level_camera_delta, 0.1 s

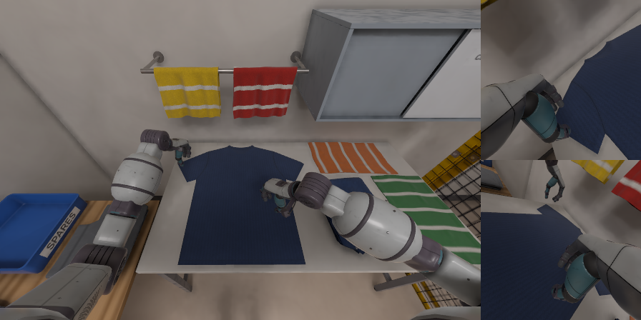R 132 644 369, 0 100 0, -54 0 84, 45, tips 21 25 153, 30 91 154, 6 91 154. L -302 664 647, -1 100 -1, -18 -1 -98, 45, tips 22 -25 153, 30 -91 154, 6 -91 154. Base. Head 0 46. Camera 763, 0 72 69, 100 0 0

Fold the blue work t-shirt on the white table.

R456500477499496500501t500499500i500500500m500500500 L495502507501502500501t500501500i500500500m500500500 B500500500
